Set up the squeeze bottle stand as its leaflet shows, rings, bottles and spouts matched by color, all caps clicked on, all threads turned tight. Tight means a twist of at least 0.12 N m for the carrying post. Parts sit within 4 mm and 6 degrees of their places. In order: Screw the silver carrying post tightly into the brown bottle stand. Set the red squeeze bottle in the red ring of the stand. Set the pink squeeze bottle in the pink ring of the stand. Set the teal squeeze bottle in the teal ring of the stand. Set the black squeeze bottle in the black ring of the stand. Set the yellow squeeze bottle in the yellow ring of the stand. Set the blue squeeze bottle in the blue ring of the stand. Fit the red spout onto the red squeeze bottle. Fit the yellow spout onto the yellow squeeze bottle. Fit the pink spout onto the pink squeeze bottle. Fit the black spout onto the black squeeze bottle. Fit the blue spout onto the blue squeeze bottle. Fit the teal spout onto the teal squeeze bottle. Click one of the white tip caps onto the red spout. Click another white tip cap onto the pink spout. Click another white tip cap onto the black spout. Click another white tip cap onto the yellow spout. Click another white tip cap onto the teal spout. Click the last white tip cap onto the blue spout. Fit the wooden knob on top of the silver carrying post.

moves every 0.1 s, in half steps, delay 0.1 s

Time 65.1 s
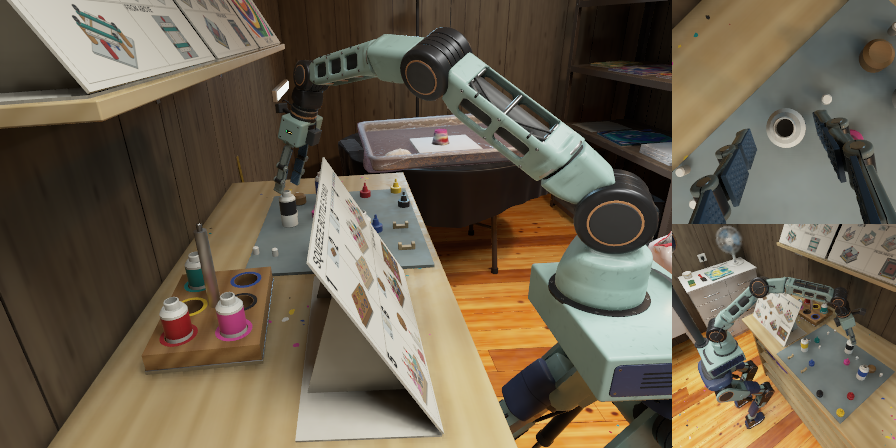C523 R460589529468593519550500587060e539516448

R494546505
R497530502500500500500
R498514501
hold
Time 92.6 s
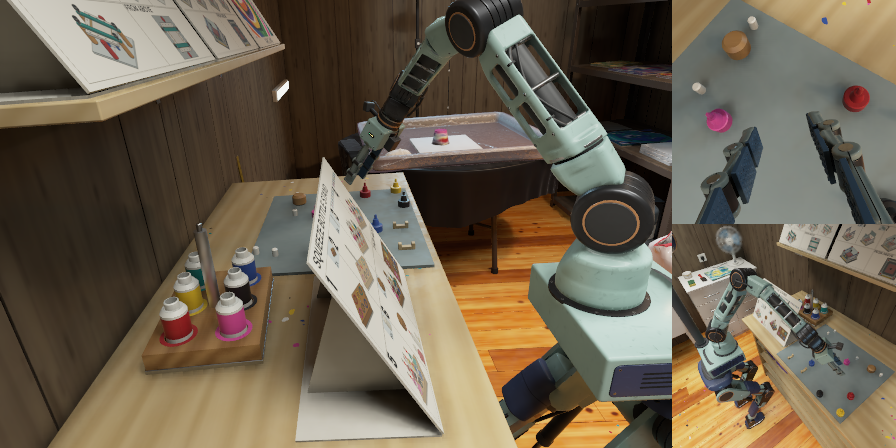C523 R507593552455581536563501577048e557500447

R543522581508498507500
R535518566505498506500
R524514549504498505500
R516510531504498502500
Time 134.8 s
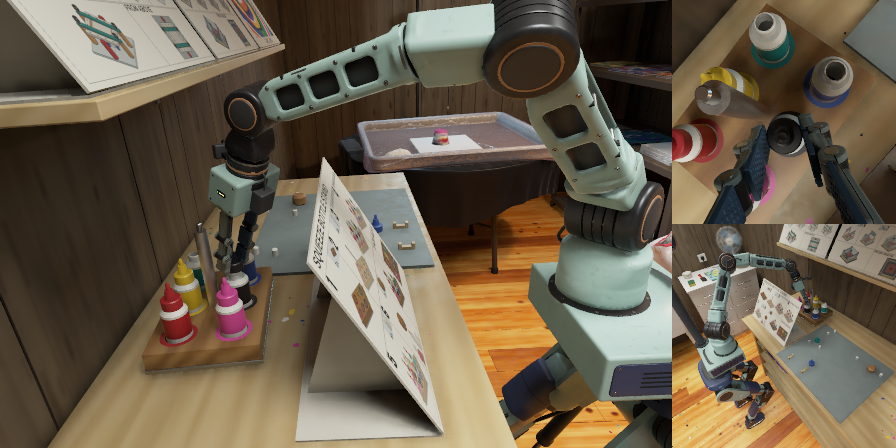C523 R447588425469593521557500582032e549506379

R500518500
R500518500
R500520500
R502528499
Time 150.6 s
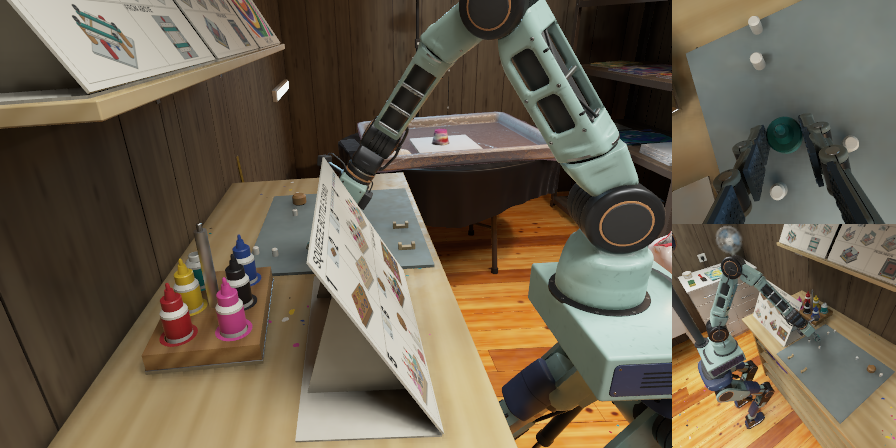C523 R478609484445583509517500599033e556494425

R422448479495488496500e471516482
R409454478494486495500e458526491
R405460476492484496500e449534498
R402462473492484496500
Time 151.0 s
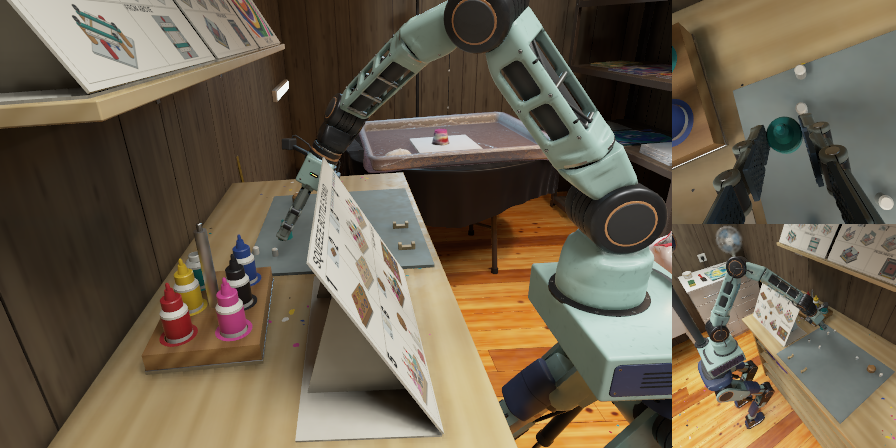C523 R461598479449586500507505600033e550497421

R404464465494488499500
R407466455497490500500
R419468441501496502500
R431472427504500505500
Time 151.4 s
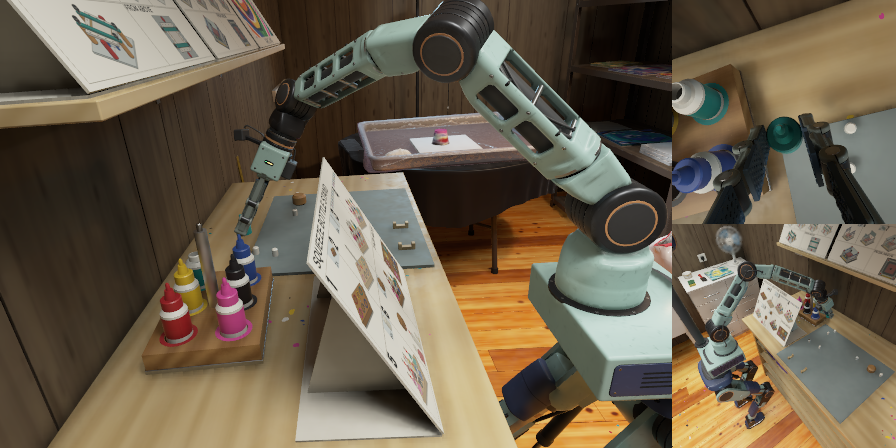C523 R440590471451587492498508600033e539506421

R441472414507504510500
R451478414507506510500e505494436
R461486424508506507500
R470492440508506507500
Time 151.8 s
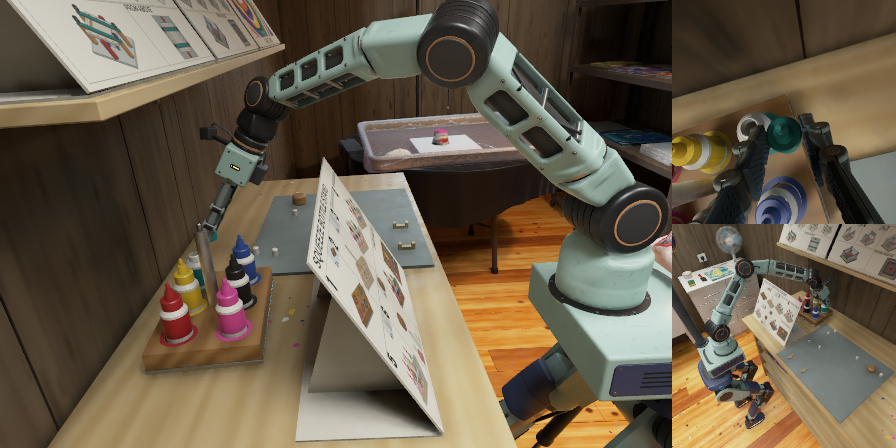C523 R428585452447585498501503600033e538506410

R482496459
R489498476502502503500
R494500489
hold
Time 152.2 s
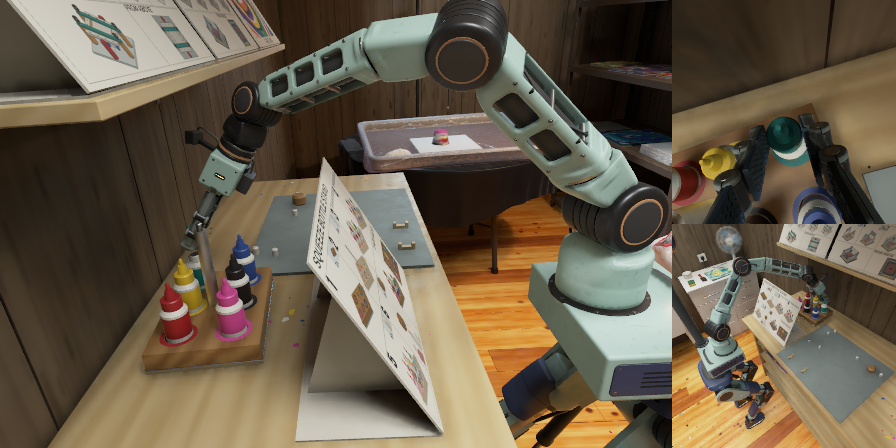C523 R424584444444583502504500600033e539506403

hold
hold
R500510500500500500490
R498520501
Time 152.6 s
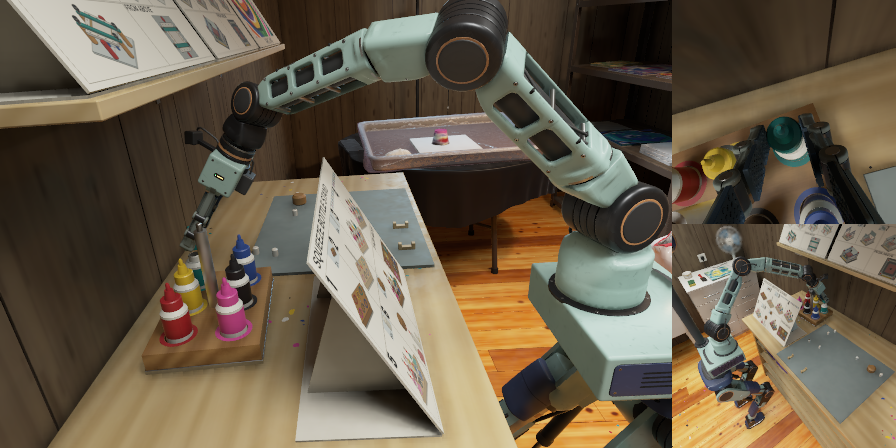C523 R424584444444583502504500600033e539506402

R500526503
R501524502
R500520500
R499520498
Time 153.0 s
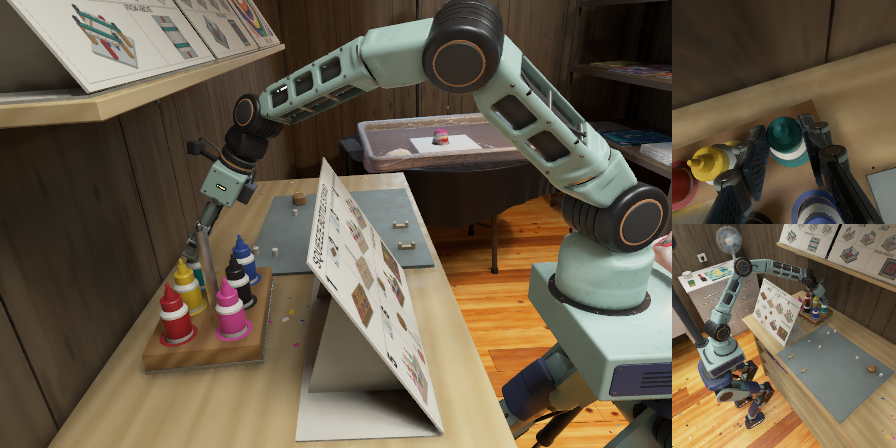C523 R424590444444583502504500600032e538507403

R500522500
R503526500
R500536500499500498500
R502542499
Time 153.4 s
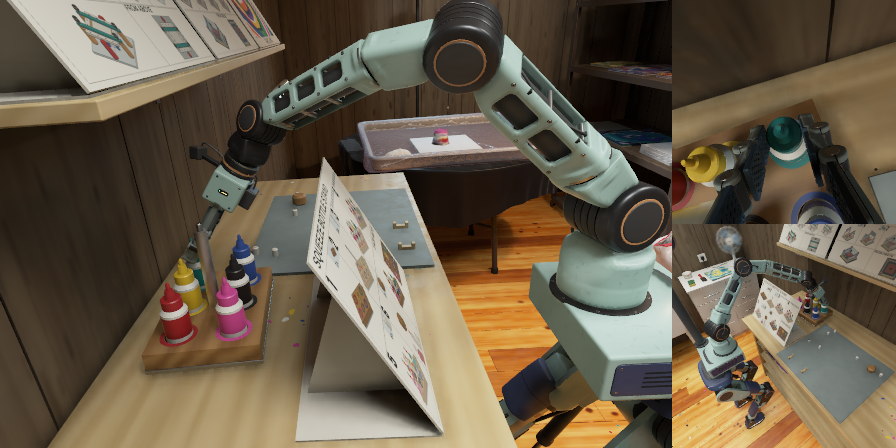C523 R424591444442582502504500600032e537507403

R502542499
hold
hold
R502522499
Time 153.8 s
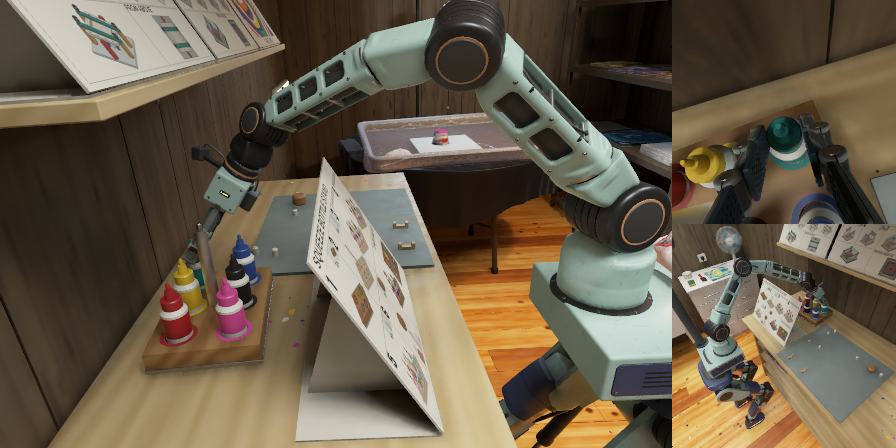C523 R424591444441581502504500600032e538507404

R502504499500500493510
R500502500
R498498501
R500496500
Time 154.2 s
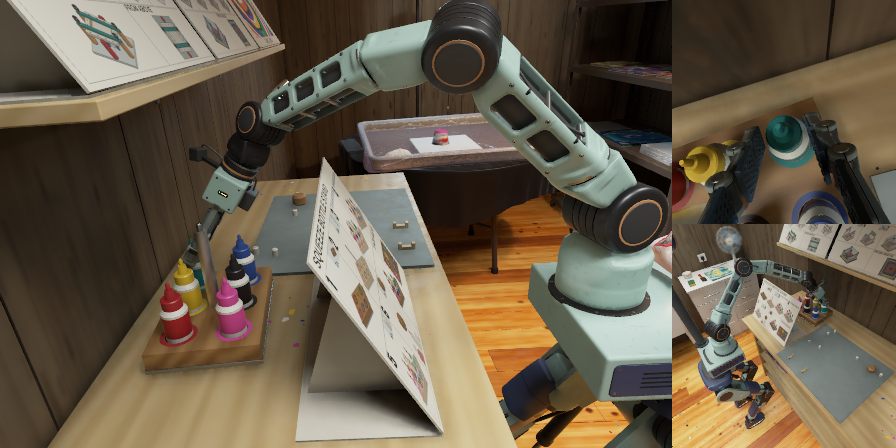C523 R424592444443582502504500600042e538507404

R502496499
R506490498
R516480501
R527468510499498498500e520482500
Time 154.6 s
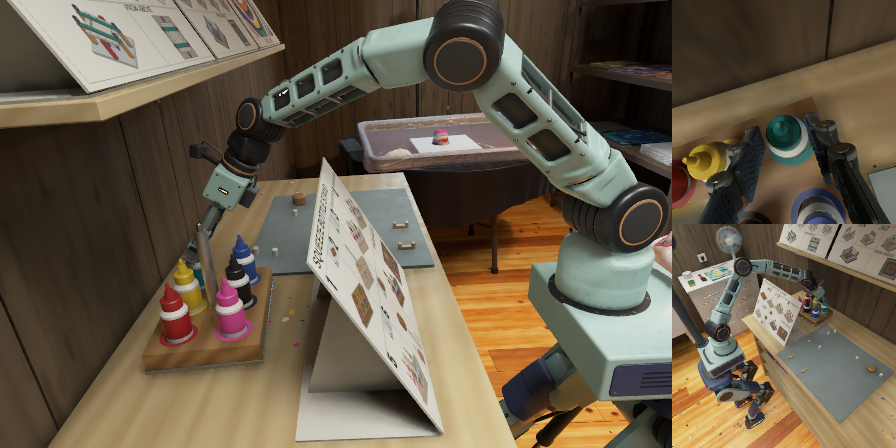C523 R425590444444582502504500600043e538507403

R535466524498494497487
R537480553495490494500
R536498578494488492500
R535516591494488492500
